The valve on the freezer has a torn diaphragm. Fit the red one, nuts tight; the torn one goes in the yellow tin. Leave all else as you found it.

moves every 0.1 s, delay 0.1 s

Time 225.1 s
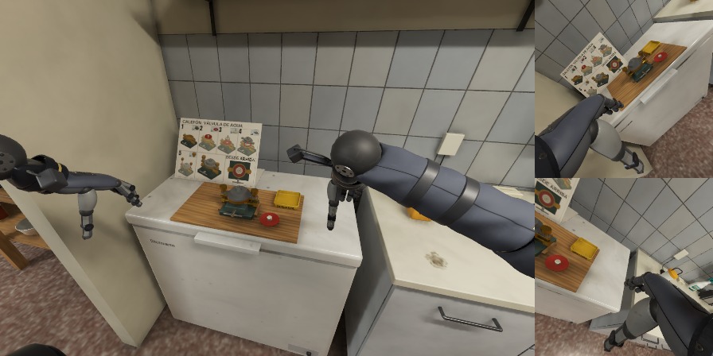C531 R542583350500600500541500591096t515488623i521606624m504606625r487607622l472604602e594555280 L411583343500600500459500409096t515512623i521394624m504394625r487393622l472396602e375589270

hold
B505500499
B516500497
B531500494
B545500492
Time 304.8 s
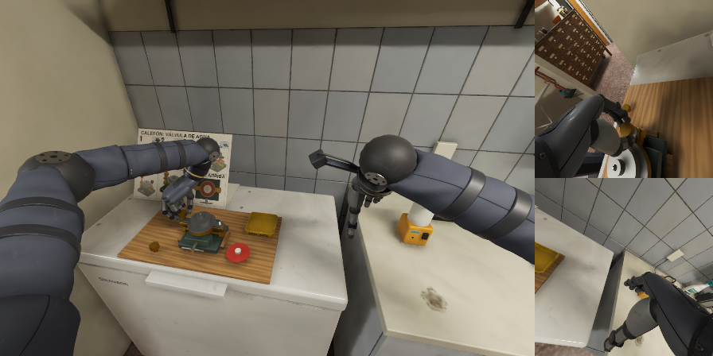C531 R551583344500600500541500591096t515488623i521606624m504606625r487607622l472604602e603555273 L433609378500600500590500544022t516473625i524436626m506436626r490458556l478458551e412547326

L500499500500547500500t500504500i500497500m500496500
L500499500500554500500t500503500
L500500500500557500500t500501500i500498500m500497500r500501502l500501501e463503472
L500500499500558500500r500501504l500502504
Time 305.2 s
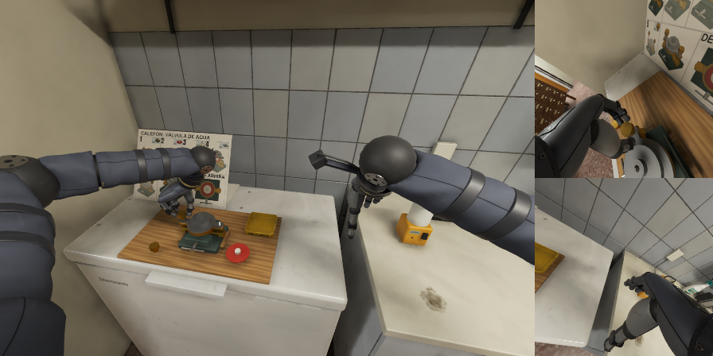C531 R551584344500600500541500591096t515488623i521606624m504606625r487607622l472604602e603555274 L433609378500600500597500475029t515476624i524432626m506432626r490458556l478458551e402546320

L500500499500559499500r500503505l501503504
L500500499500559499500r500501506l501501505
L499500499500558500500t500499500m500500499
L499500500501553500500r500499503l500500503
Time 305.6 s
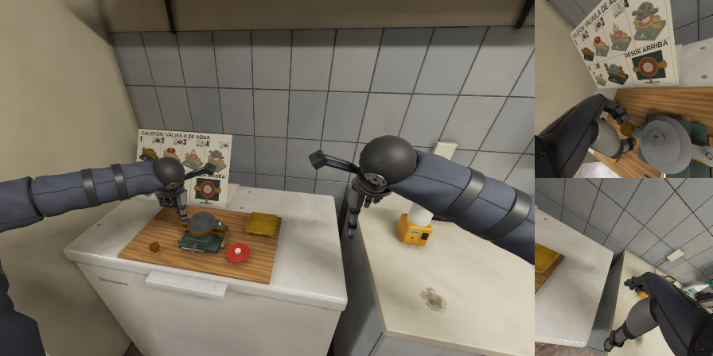C531 R551583344500600500541500591096t515488623i521606624m504606625r487607622l472604602e603555274 L433609378500600499542499409030t516476625i524431625m506431626r490460562l479461556e385552304

L500500500500549499500r500500502l500501502
L500500501500546499500r500500502l500500502
L499499501500543499500r500500502
L499500501500541499500
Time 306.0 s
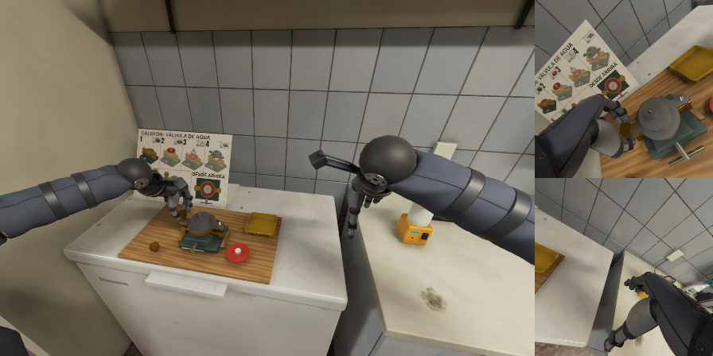C531 R551583344500600500541500591096t515488623i521606624m504606625r487607622l472604602e603555274 L433609378499600500471499404029t516475625i524431625m506431625r490460565l478461559e377559292

L499500501500540499500
L499500500500540499500
L500499500500541500500
L500499500500544500500
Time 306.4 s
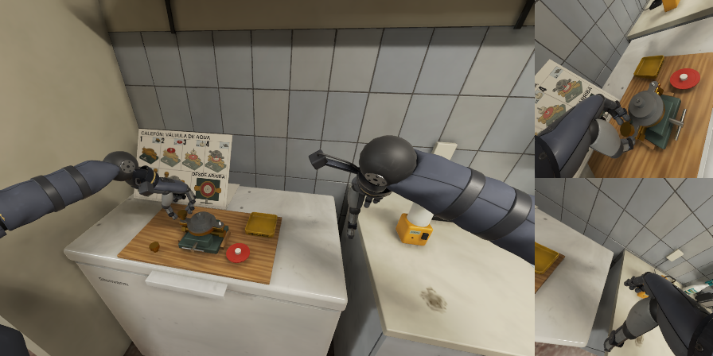C531 R551583344500600500541500591096t515488623i521606624m504606625r487607622l472604602e603555274 L433609378500600500422499437029t516475625i524431625m506431625r490459566l478461559e378559293

L501500500500547500500
L501500500500550500500
L501500500500555500500e536488542
L501500500500554499500
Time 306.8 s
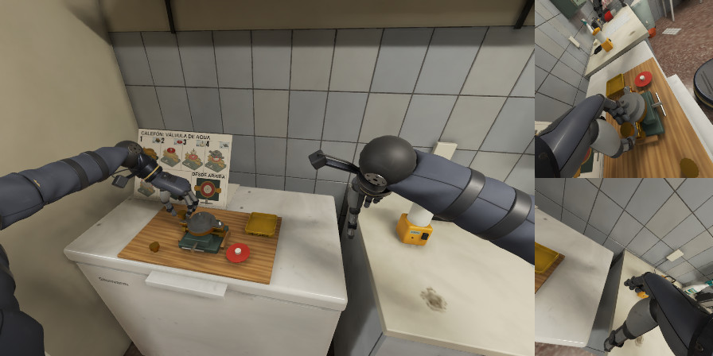C531 R551583344500600500541500591096t515488623i521606624m504606625r487607622l472604602e603555274 L433609378499600500400499503029t516475625i524431625m506431625r490459566l478461559e386555306

L501499501500545499500
L500501500500531500500
L499501499500515501500
L499500499
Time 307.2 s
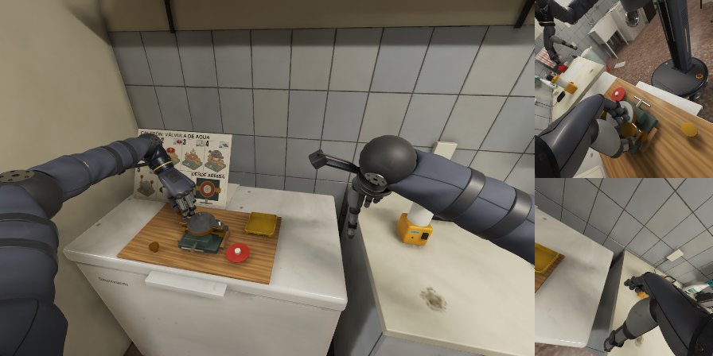C531 R551583344500600500541500591096t515488623i521606624m504606625r487607622l472604602e603555273 L433609378501600500418501557029t516475625i524431625m506431625r490459566l478461559e400552319

hold
L500500500500500500500
L501500500
Lt499495500i500505500m500504500
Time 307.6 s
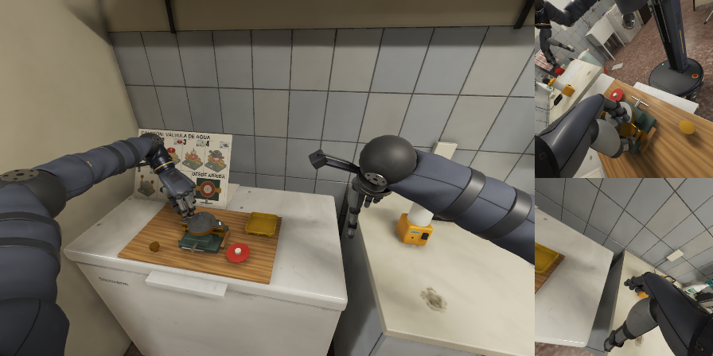C531 R551583344500600500541500591096t515488623i521606624m504606625r487607622l472604602e603555274 L433609378500600500419500559029t516475625i524431625m506431625r490459566l478461559e401553320

L500501500
L500502500t500498500i500506500m500504500
L501502500t500501500i500506500m500504501
Li500501500m500504501
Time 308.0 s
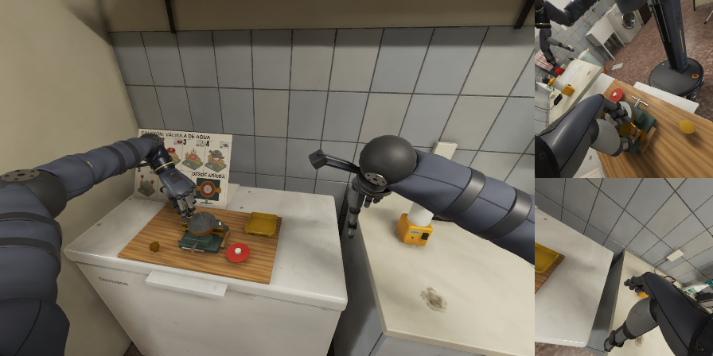C531 R551583344500600500541500591096t515488623i521606624m504606625r487607622l472604602e603555274 L433610378500600500419500558023t515474625i524437626m506435625r490459566l478461559e401553321

Lm500505500
L500501500500497500500m500506499
L500500500500488500500t500491498i499506498m500503498
L499500500500475501500t501483496i499510498m500506497r500500497l501500498
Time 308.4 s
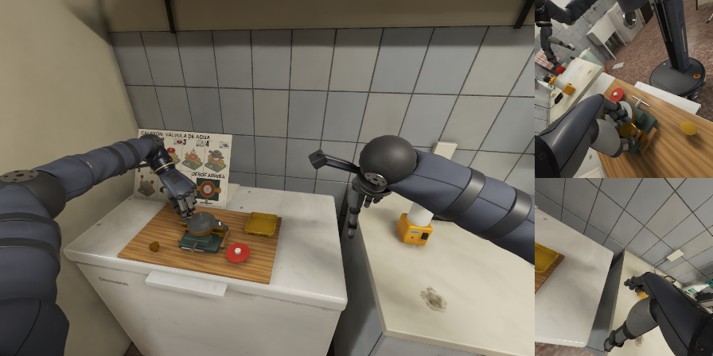C531 R551583344500600500541500591096t515488623i521606624m504606625r487607622l472604602e603555274 L433610378500600500417500555022t515475625i524437626m506439626r490459566l478461559e401553320

L498500500500461501500t502476493i498512497m500508496e469500472
L499499499500451500500t503480494i498510497r500500497l501500497
L499500499501447499500t504479494i497512496m499509496r500500497
L499500499501447500500t505479494l500500498
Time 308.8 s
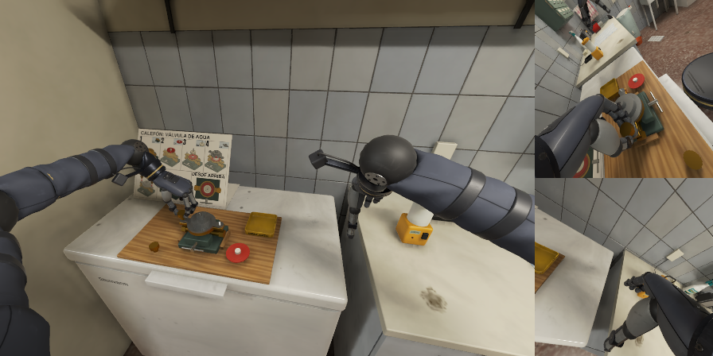C531 R551583344500600500541500591096t515488623i521606624m504606625r487607622l472604602e603555273 L433610379499600499400499498019t513472624i524438626m506439625r490459563l479460557e389553310

L500499499500451500500r500500497l500500498
L500500499500455500500t506480494i498512496m500509496r500500497l500500498
L500500499501458500500
L500500499501459500500r500499497l500499498
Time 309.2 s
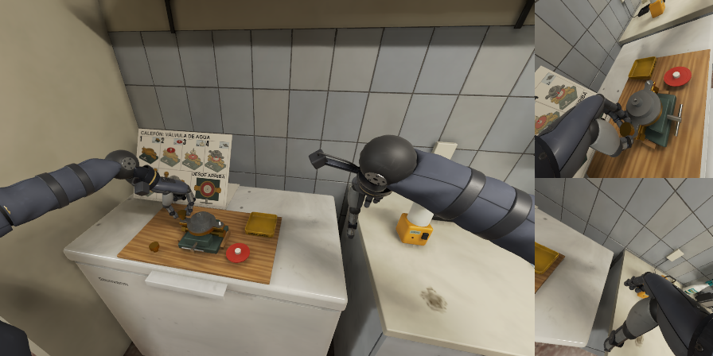C531 R551583344500600500541500591096t515488623i521606624m504606625r487607622l472604602e603555273 L433610379499600499425499434018t513472624i524438626m505439625r491460559l479460554e379558295

L501500498500459500500
L501500498500458500500
L501500498500457501500r499499499l500499499
L501500498500456501500
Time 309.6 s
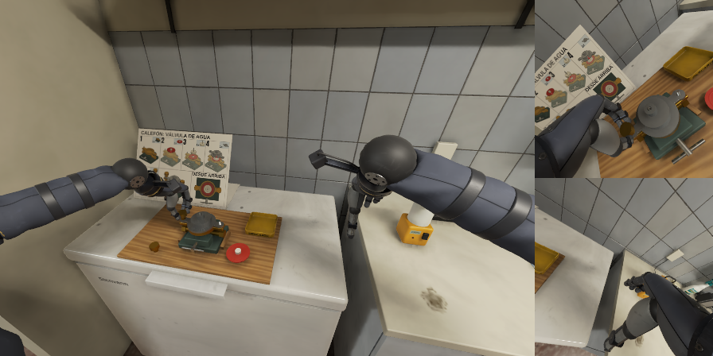C531 R551583344500600500541500591096t515488623i521606624m504606625r487607622l472604602e604555273 L433610378501600500477500403018t514472624i524438626m506439625r491459557l479459552e377559291

L502500499500452501500e515489524
L502500499499447501500r500499499l500499499
L502500499499444501500e530480540
L502500499500442501500
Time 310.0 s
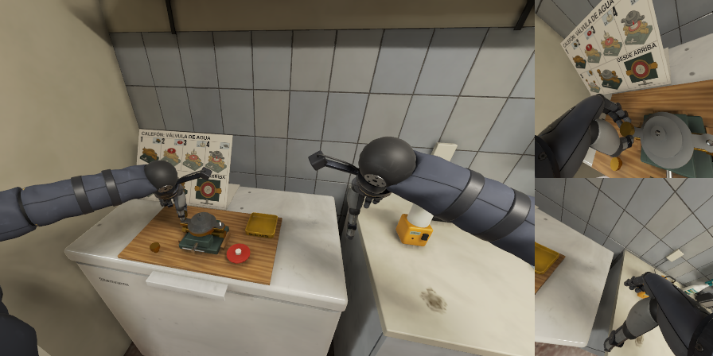C531 R551584344500600500541500591096t515488623i521606624m504606625r487607622l472604602e604556274 L433611379501600500548499412018t514472624i524438626m506439625r490458556l478458551e383556301

L502499499500441502500
L502500500499440501500e542489538
L502500500499440501500
L502500500499441501500e539498528
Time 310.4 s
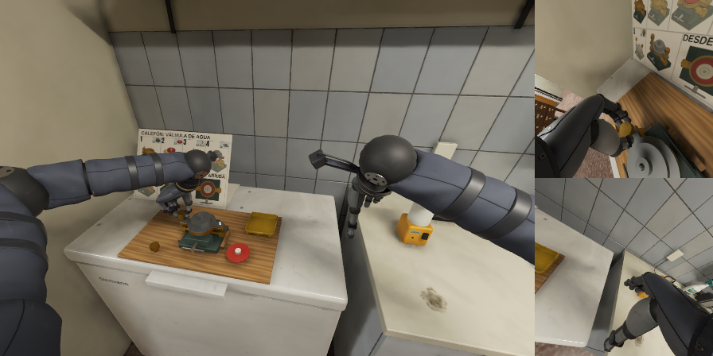C531 R551583344500600500541500591096t515488623i521606624m504606625r487607622l472604602e603555274 L433610379501600501598499481018t514472624i524438626m506439625r490457556l478458551e398549317

L502500500499448501500e534494521
L502500500499458500500e526492514
L502499501499473500500e518494509
Lt505480493i498514495
